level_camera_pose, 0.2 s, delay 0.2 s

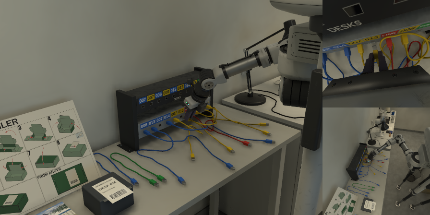R 97 610 1375, -31 87 37, 75 -1 66, 13. Camera 1457, -1 38 93, 100 3 0
R524652594469587537575499566013

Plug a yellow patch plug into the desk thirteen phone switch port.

R523652596469588536576500565000
